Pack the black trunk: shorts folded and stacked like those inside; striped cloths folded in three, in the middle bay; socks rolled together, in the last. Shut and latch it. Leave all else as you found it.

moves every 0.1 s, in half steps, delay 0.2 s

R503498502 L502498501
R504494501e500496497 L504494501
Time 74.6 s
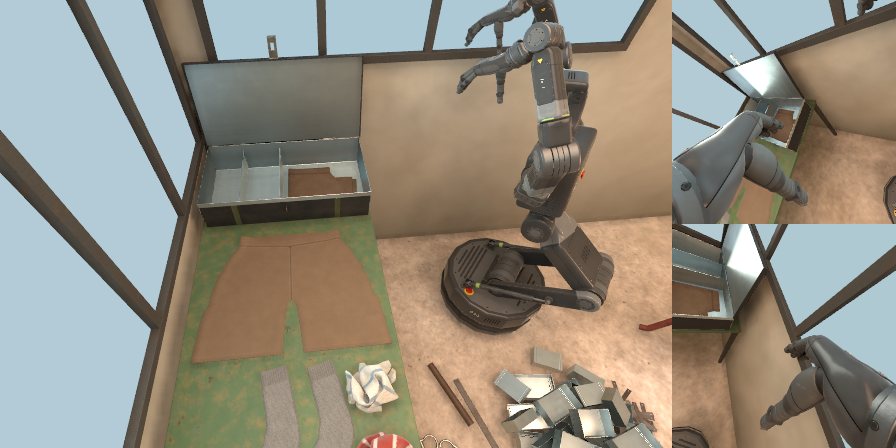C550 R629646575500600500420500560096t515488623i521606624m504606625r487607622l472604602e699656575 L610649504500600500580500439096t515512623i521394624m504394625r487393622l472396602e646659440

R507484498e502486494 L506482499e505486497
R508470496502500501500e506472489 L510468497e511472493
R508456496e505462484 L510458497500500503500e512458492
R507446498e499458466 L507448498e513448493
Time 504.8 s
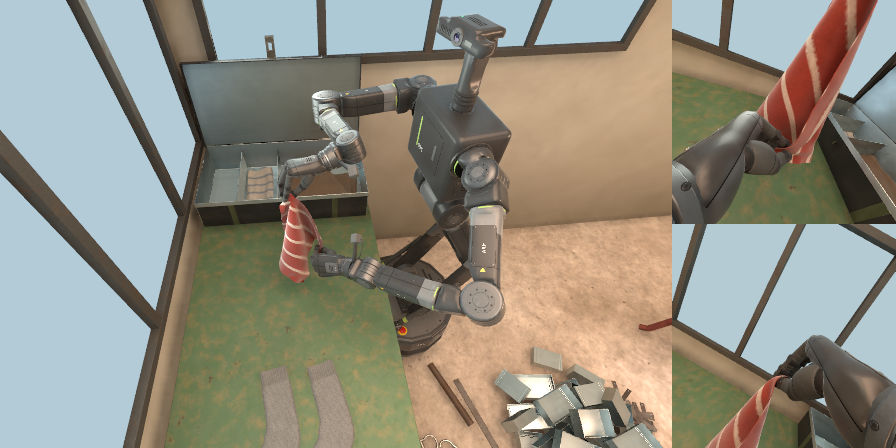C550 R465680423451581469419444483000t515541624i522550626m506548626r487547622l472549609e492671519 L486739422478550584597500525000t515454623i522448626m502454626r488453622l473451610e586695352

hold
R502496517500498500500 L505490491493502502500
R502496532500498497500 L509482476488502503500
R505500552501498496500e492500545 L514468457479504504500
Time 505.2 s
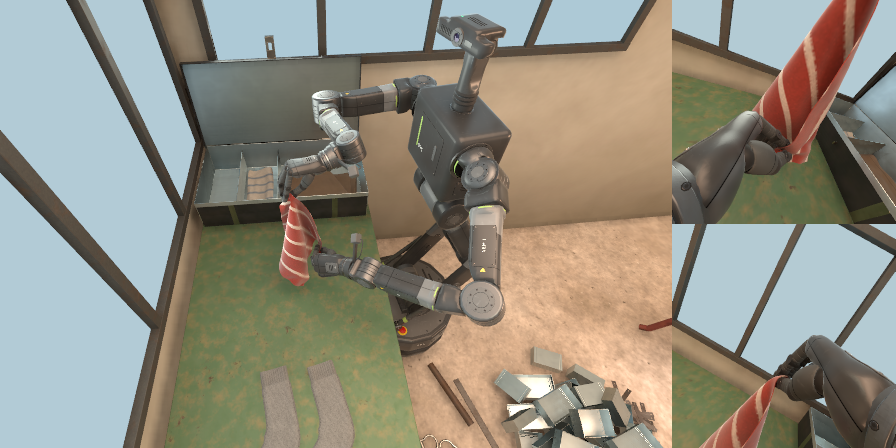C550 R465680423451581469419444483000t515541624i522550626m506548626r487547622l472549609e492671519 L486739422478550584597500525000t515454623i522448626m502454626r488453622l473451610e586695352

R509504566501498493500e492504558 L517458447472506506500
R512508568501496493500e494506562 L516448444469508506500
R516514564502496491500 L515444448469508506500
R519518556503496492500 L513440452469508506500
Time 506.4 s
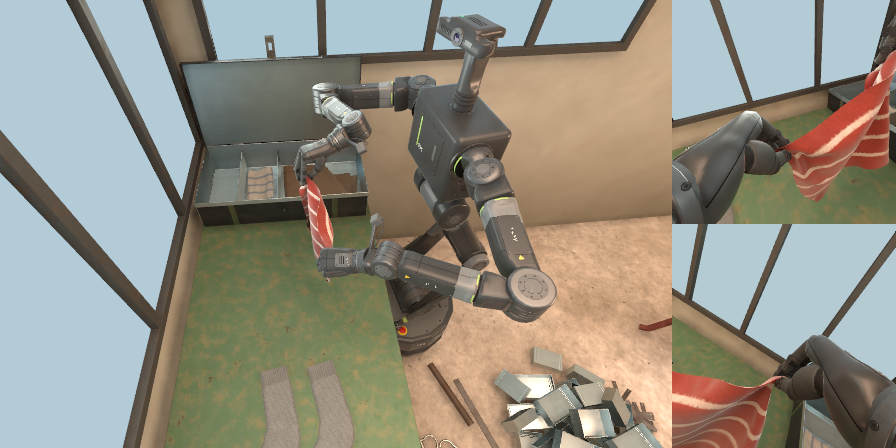C550 R476689449464588468413456476000t515541624i522550626m506548626r487547622l472549609e490677543 L493712395474585546597524511000t515454623i522447626m502454626r488453622l473451610e602675346

R545522508501498493500 L512444494470498512500
R536518506502498494500 L511454499477498510500
R527512504 L509464502484498508500
R516504502 L506480502489498504500
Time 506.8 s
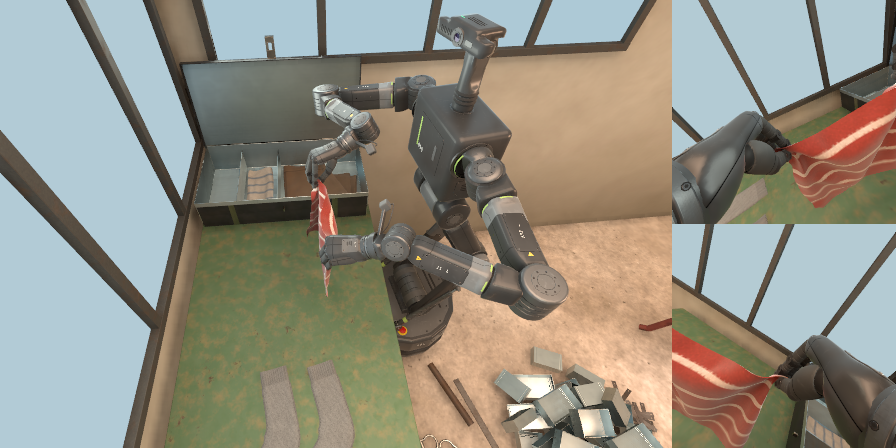C550 R484694451469590469412460475000t515541624i522550626m506548626r487547622l472549609e491680543 L495701391466590527594534507000t515453623i522447626m502454626r488453622l473451610e605672346

R507500501501500498500
hold
hold
hold
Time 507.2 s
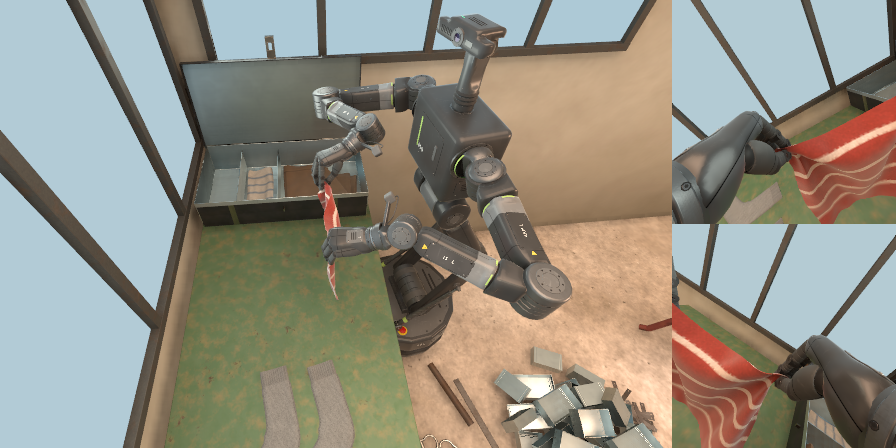C550 R488696451470591470411462474000t515541624i522550626m506548626r487547622l472549609e491681542 L496696391462591519593537505000t515453623i522447626m502454626r488453622l473451610e605671346

hold
hold
hold
hold
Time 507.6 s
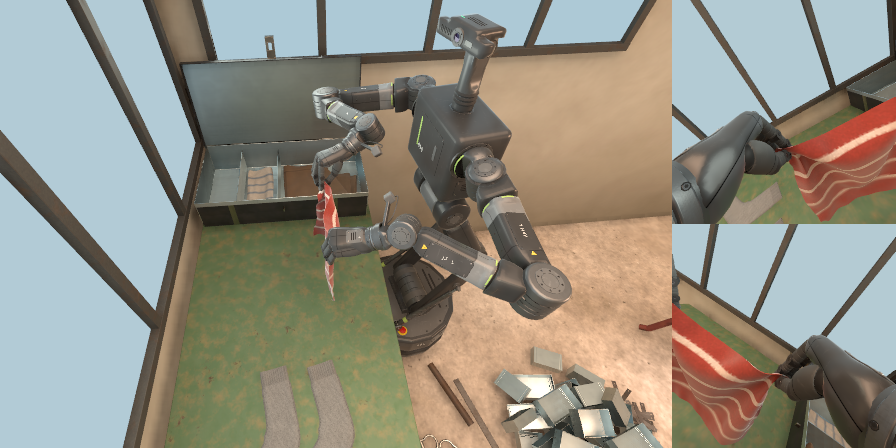C550 R488696451471591470411463474000t515541624i522550626m506548626r487547622l472549609e491681542 L496696391462591519593537505000t515453623i522447626m502454626r488453622l473451610e605671346

hold
hold
hold
hold
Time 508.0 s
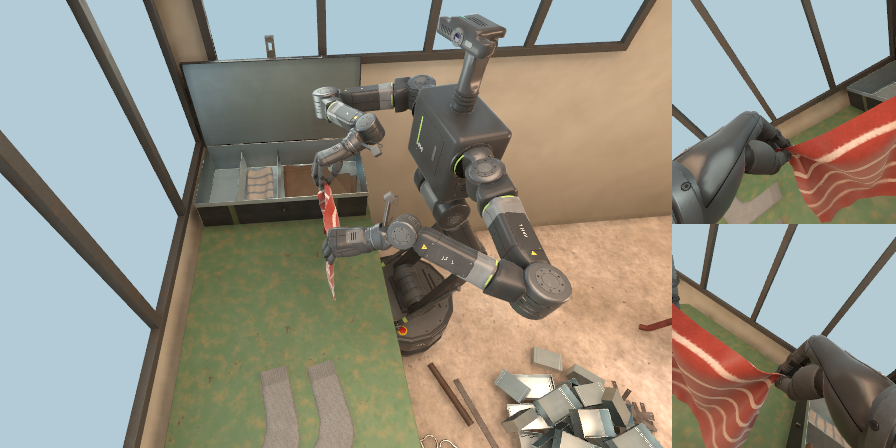C550 R488696451471591470411463474000t515541624i522550626m506548626r487547622l472549609e491681542 L496696391462591519593537505000t515453623i522447626m502454626r488453622l473451610e605671346

hold
hold
hold
hold
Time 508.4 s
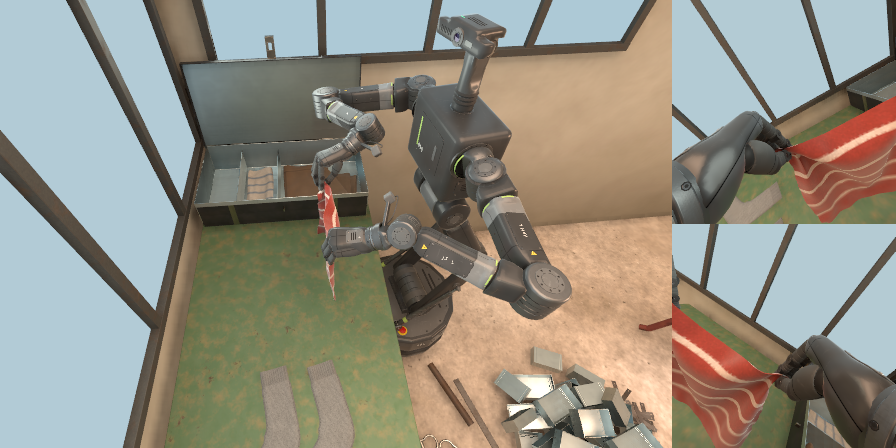C550 R488696451471591470411463474000t515541624i522550626m506548626r487547622l472549609e491681542 L496696391462591519593537505000t515453623i522447626m502454626r488453622l473451610e605671346

hold
hold
hold
hold
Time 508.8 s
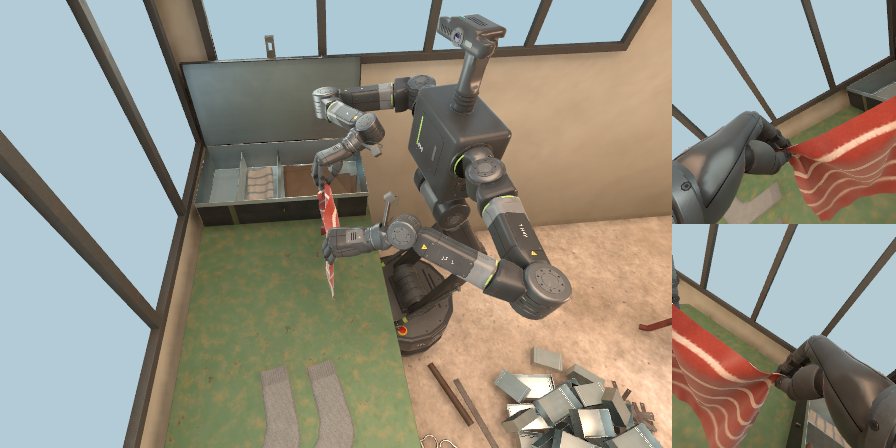C550 R488696451471591470411463474000t515541624i522550626m506548626r487547622l472549609e491681542 L496696391462591519593537505000t515453623i522447626m502454626r488453622l473451610e605671346

hold
hold
hold
hold
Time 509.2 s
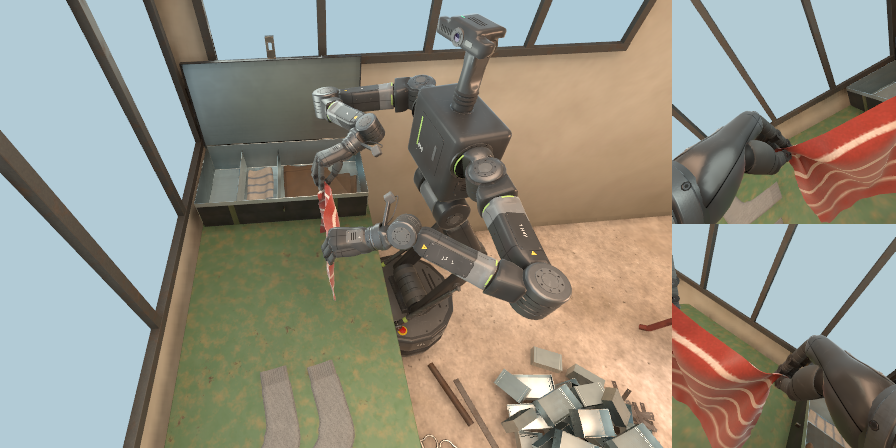C550 R488696451471591470411463474000t515541624i522550626m506548626r487547622l472549609e491681542 L496696391462591519593537505000t515453623i522447626m502454626r488453622l473451610e605671346

hold
hold
hold
hold
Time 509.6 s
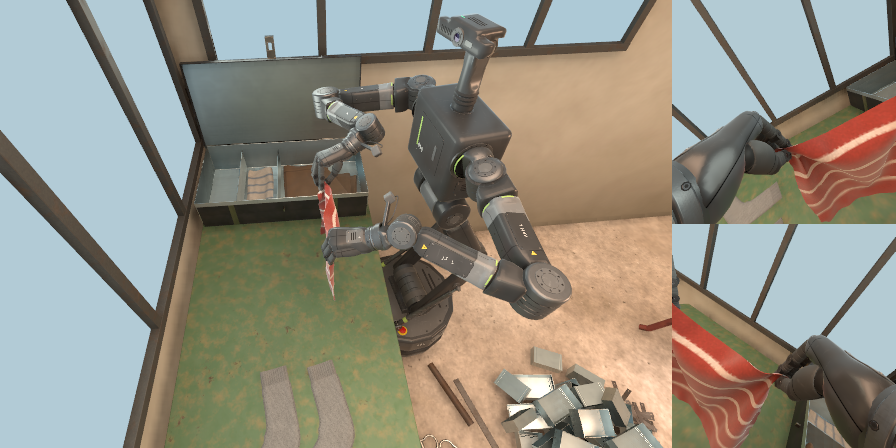C550 R488696451471591470411463474000t515541624i522550626m506548626r487547622l472549609e491681542 L496696391462591519593537505000t515453623i522447626m502454626r488453622l473451610e605671346

hold
hold
hold
hold
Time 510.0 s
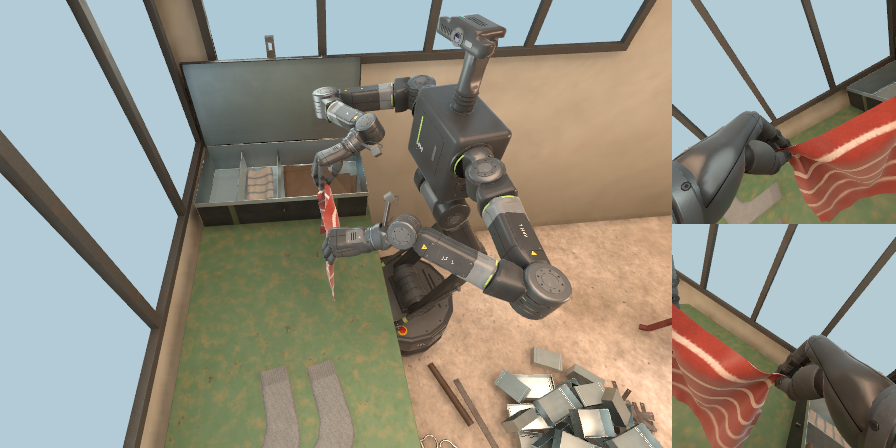C550 R488696451471591470411463474000t515541624i522550626m506548626r487547622l472549609e491681542 L496696391462591519593537505000t515453623i522447626m502454626r488453622l473451610e605671346

hold
hold
hold
hold
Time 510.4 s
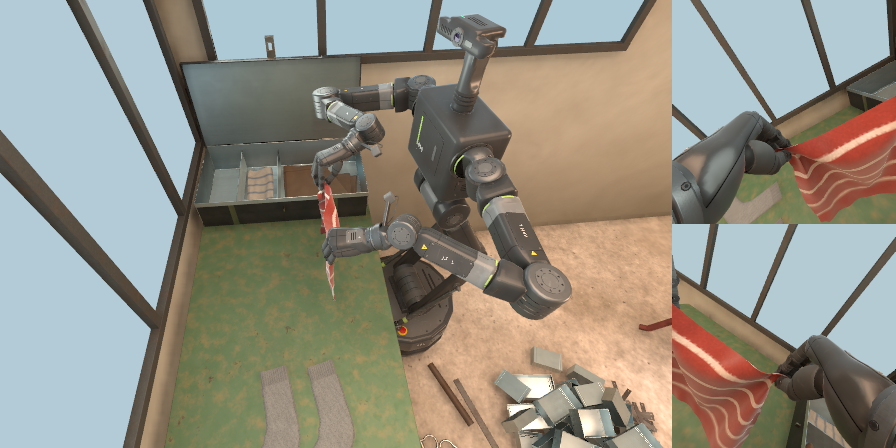C550 R488696451471591470411463474000t515541624i522550626m506548626r487547622l472549609e491681542 L496696391462591519593537505000t515453623i522447626m502454626r488453622l473451610e605671346

hold
hold
hold
hold
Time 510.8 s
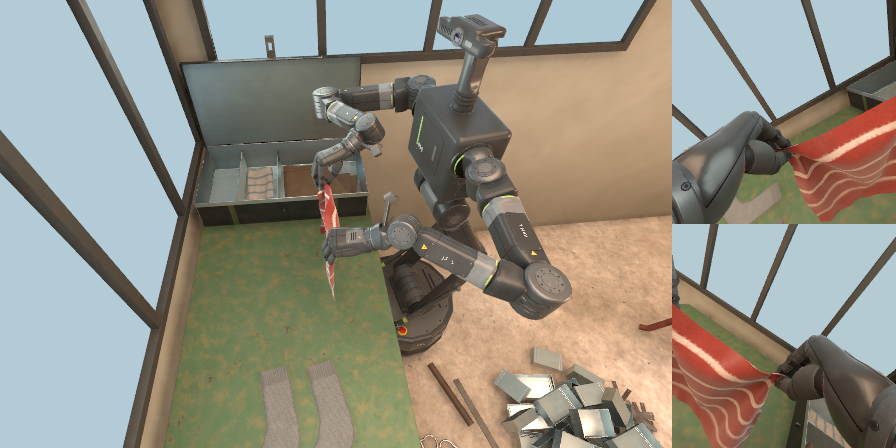C550 R488696451471591470411463474000t515541624i522550626m506548626r487547622l472549609e491681542 L496696391462591519593537505000t515453623i522447626m502454626r488453622l473451610e605671346

hold
hold
hold
hold
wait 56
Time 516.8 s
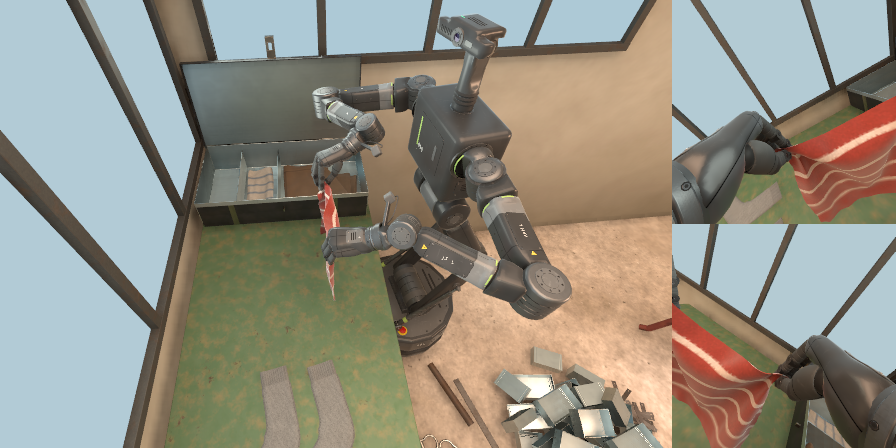C550 R488696451471591470411463474000t515541624i522550626m506548626r487547622l472549609e491681542 L496696391462591519593537505000t515453623i522447626m502454626r488453622l473451610e605671346

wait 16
R502506501 L494506495498502499500
R505514497503500500500 L487514484496502499500
R509526489508502499500 L477526474494502498500
R512534484511504499500 L472532470491504498500
R516538480511504499500e500506459 L468538469490504497500
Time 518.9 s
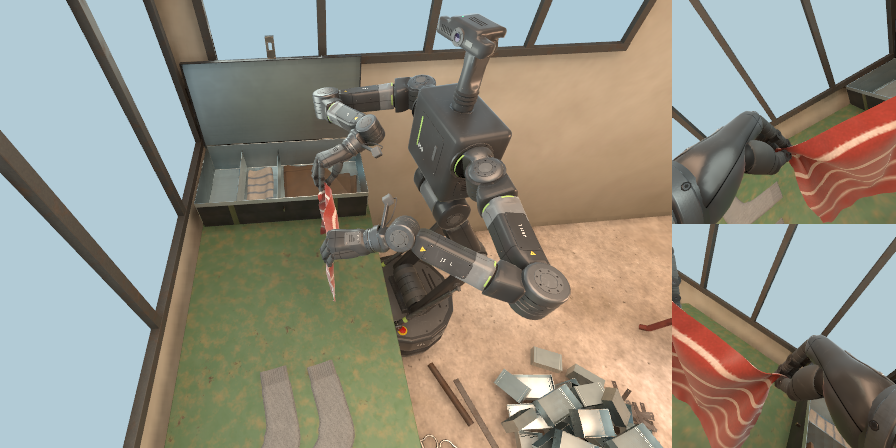C550 R489697451471591471411463473000t515541624i522550626m506548626r487547622l472549609e491681541 L494698389463591518593537504000t515453623i522447626m502454626r488453622l473451610e605671346

R518538481508504499500e504506457 L470538471490504497500
R522538479507504498500 L469538475492508497500
R527540476505506497500 L472538478494514495500
R532542469504506495500 L473542479495522493500
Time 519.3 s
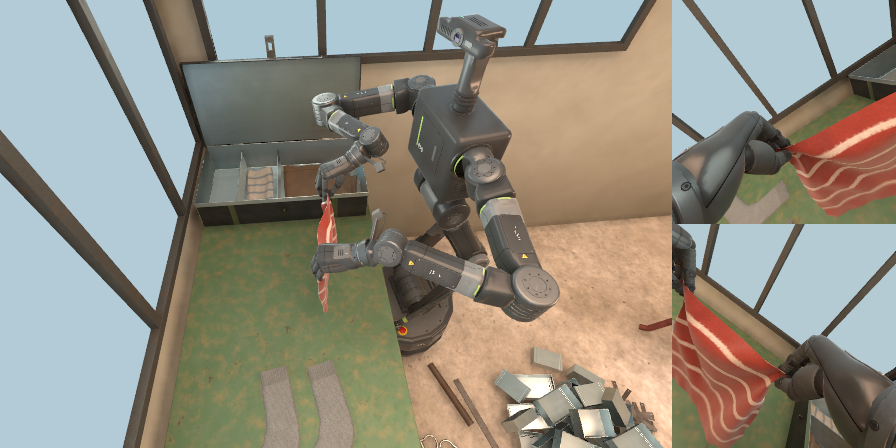C550 R491705447471593478410465473000t515541624i522550626m506548626r487547622l472549609e491683533 L488705382466593513594535499000t514453623i522447626m502454626r488453622l473451610e600674346

R533542468503506492500 L473542479498524493500
R527542473502506491500 L473542486499522494500
R517544482502506491500 L473542496498520493500
R498544496501506493500e508520493 L471542505496512492500
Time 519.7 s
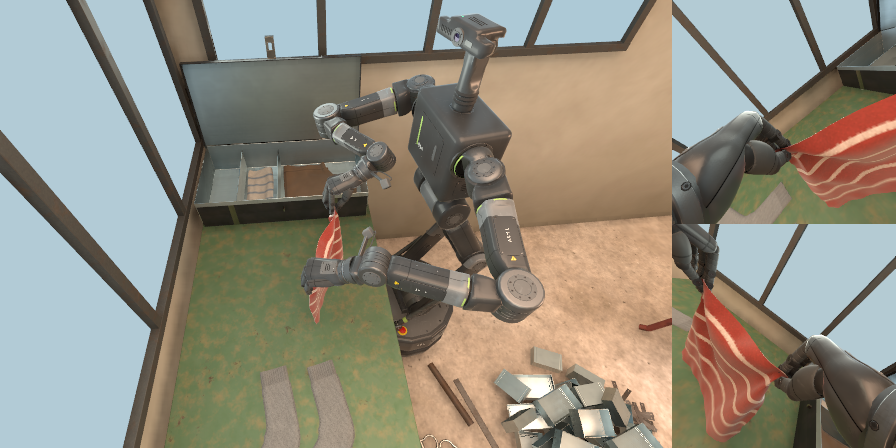C550 R497714441473595482408470476000t515541624i522550626m506548626r487547622l472549609e493688523 L482714377472595515594530485000t514453623i522447626m502454626r488453622l473451610e594677347

R483544505502506491500e503516510 L470544509496506492500
R470544512502506491500e500516523 L469544514496500492500e454514509
R463546517500506490500e500518528 L468544515496500492500e453514511
R459546519502506491500 L463542517498500493500e450514514
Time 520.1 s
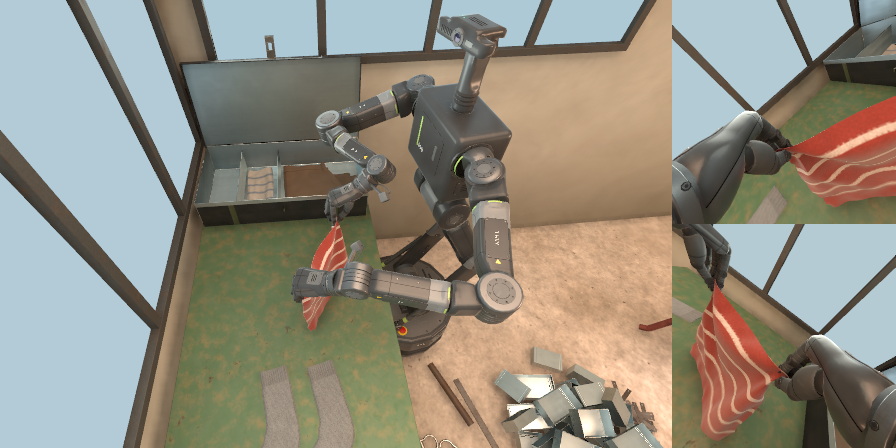C550 R497724438478596485405475479000t515541624i522550626m506548626r487547622l472549609e495693521 L476724377479596516594525476000t514453623i522447626m502453626r488453622l473451610e585681348

R458544518502506491500 L465546515499500492500e449522519
R462544516501508493500 L465544515496498492500e454520519
R463544514502510494500 L465544515
R466544514504510495500 L465542515495500496500
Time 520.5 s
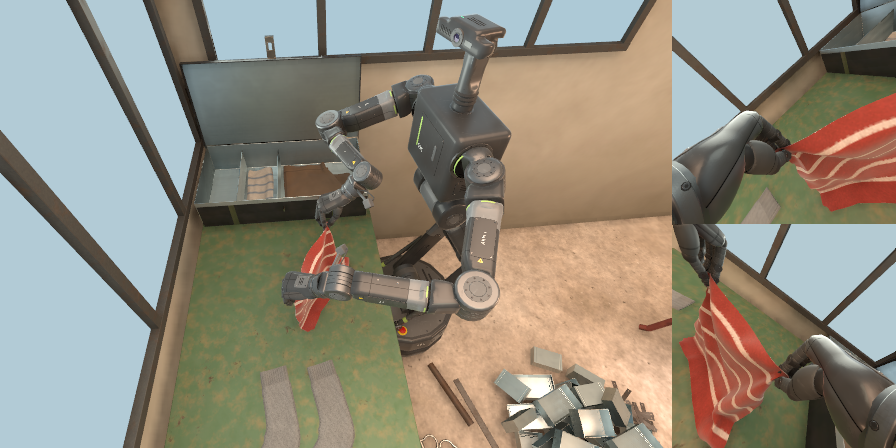C550 R490733441484598487403482483000t515541624i522550626m506548626r487547622l472549609e495696527 L469733380485598515595519476000t514453623i522447626m502454626r488453622l473451610e575684351

R466542514504510495500 L466542514495500496500t506468480
R465542515502512497500 L466542514495500496500
R463542514501512496500 L465540515495498496500
R463544514501512496500 L462542516495498496500
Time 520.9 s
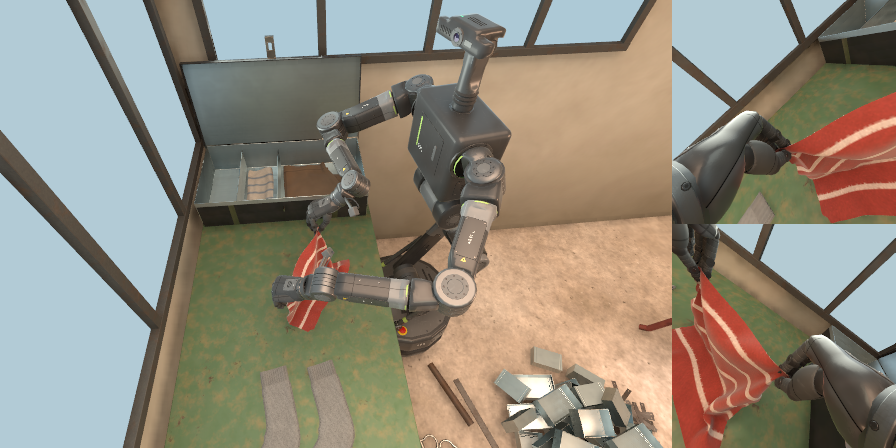C550 R482743444488599490401487489000t515541624i522550626m506548626r487547622l472549609e496700529 L462743382489599513596514476000t514453623i522447626m502454626r488453622l473451610e566689356

R463540514502510497500 L462540516494500498500
R463540514502510497500 L463540514
R463540514501510498500e504506495 L463540514497500500500
R460540514501512498500 L462540516
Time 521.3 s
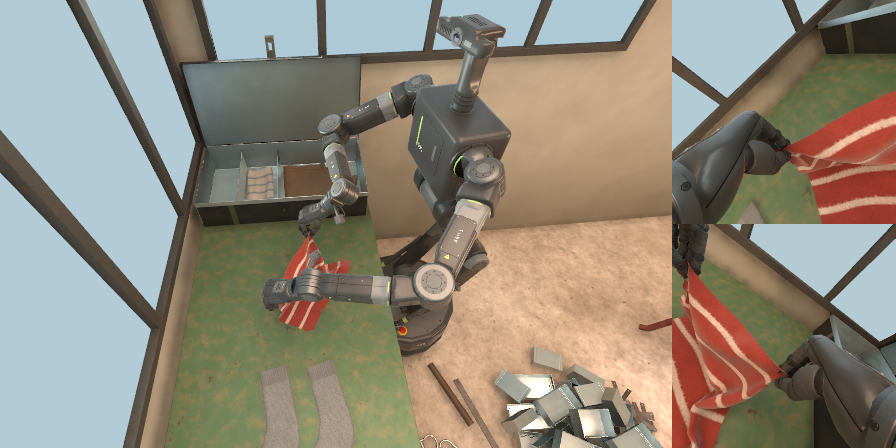C550 R474752446490599493401490497000t515542624i522551626m506548626r487547622l472549609e498703530 L454752385492599510596510476000t514453623i522447626m502454626r488453622l473451610e557693362

R462536516501510498500 L462538516496500499500
R469530514501508498500 L469530514
R478522511500506500500 L477520513
R491510505 L488508506
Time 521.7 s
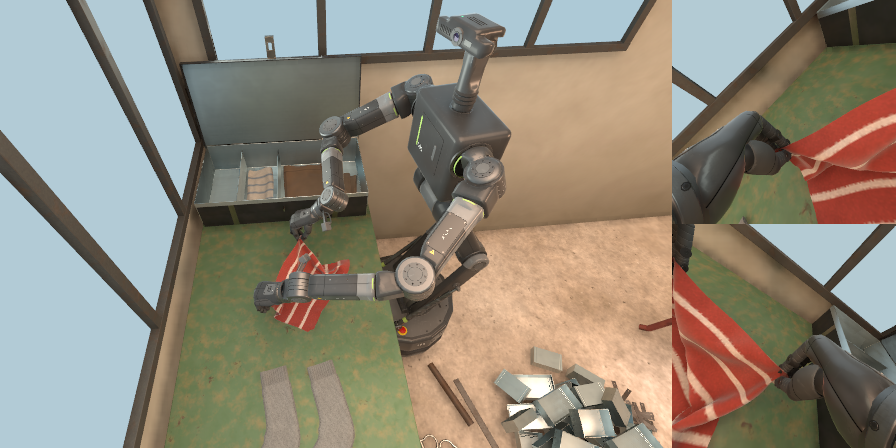C550 R466761449491599495400492505000t515542624i522551626m506548626r487547622l472549609e499705530 L446761387493599508596509475000t514453623i522447626m502454626r488453622l473451610e548697371

L498502503
hold
hold
hold
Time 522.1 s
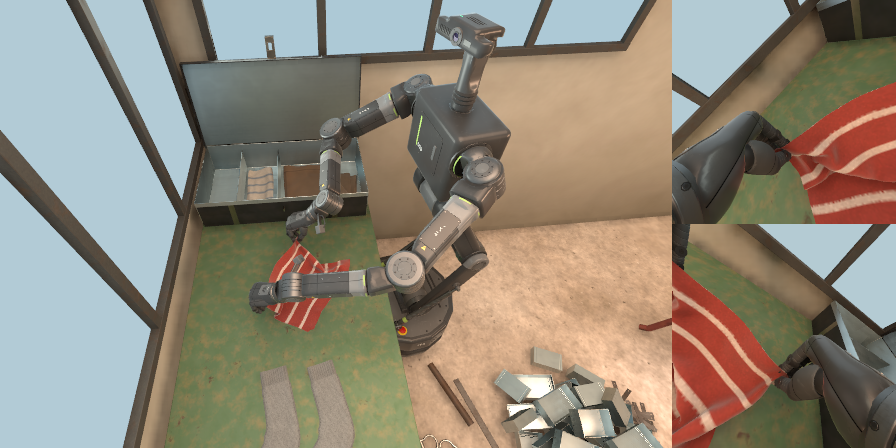C550 R463764450491600495401492507000t515542624i522551626m506548626r487547622l472549609e499706529 L443764388493599507596509475000t514453623i522447626m502454626r488453622l473451610e544699375

R500498503
hold
hold
hold
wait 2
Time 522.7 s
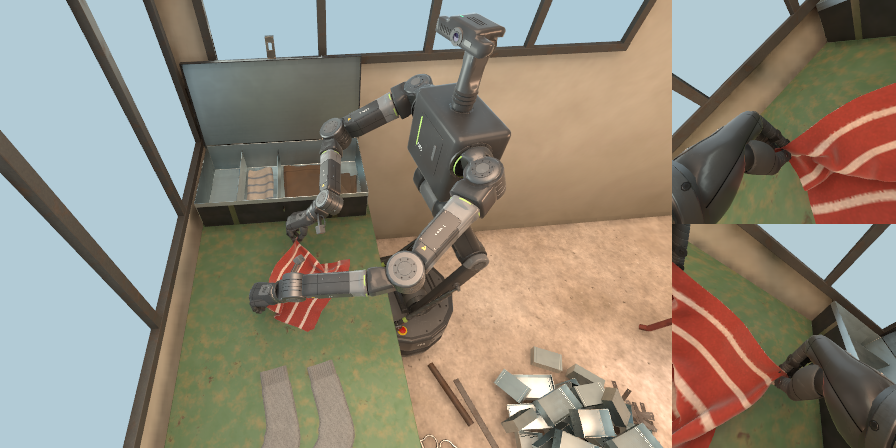C550 R463764450491599495401492507000t515542624i522551626m506548626r487547622l472549609e499706529 L443764388493599507596509475000t514453623i522447626m502453626r488453622l473451610e544699375

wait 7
Lt506468481
B503499500
B512495500
R499498502500502500500 B526490500
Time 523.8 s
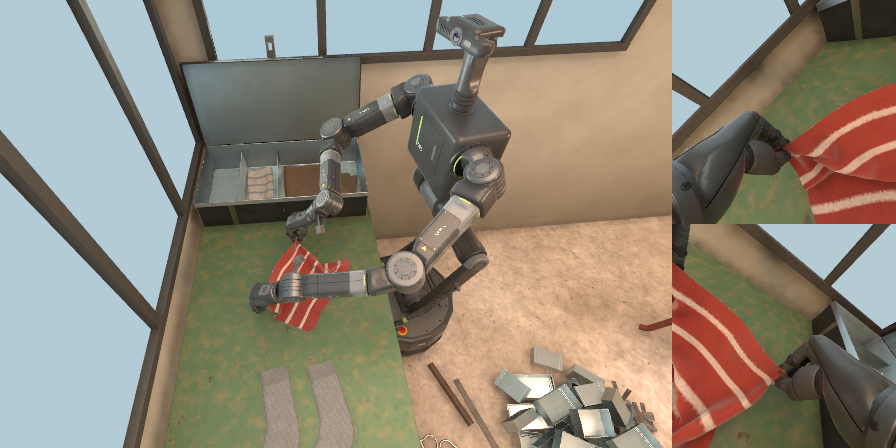C550 R463764450491599495401492507000t515542624i522551626m506548626r487547622l472549609e499706529 L443764388493599507596509475000t514453623i522447626m502453626r488453622l473451610e544699375

B538485500
R489504504 B544482500
B543482500
B537485500
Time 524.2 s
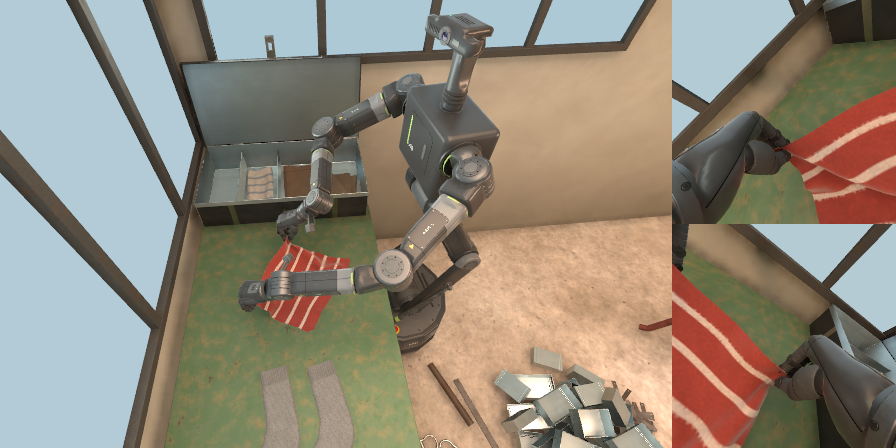C550 R452764452491599495401491508000t515542624i522551626m506548626r487547622l472549609e490706530 L431764390492599507596509475000t514453623i522447626m502453626r488453622l473451610e534699377

B525490500
B510496500
hold
hold
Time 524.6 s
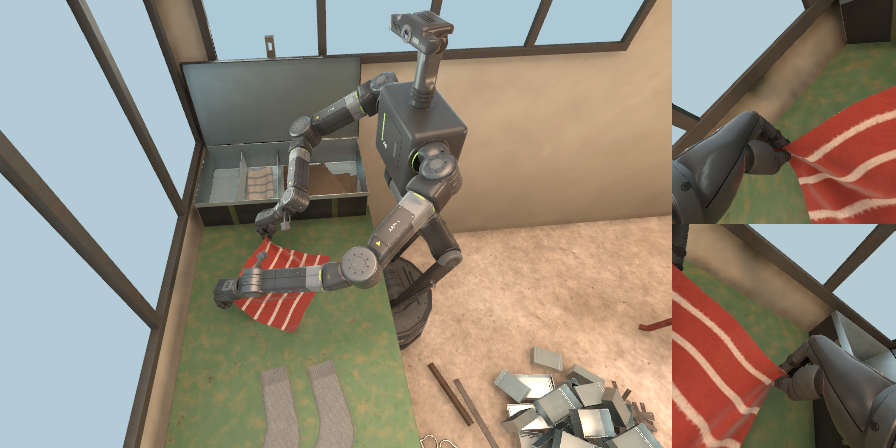C550 R435765454492600495401492508000t515542624i522551626m506548626r487547622l472549609e473706533 L415765392493600507597508475000t514453623i522447626m502453626r488453622l473451610e519699379

Lm503511493
hold
hold
hold
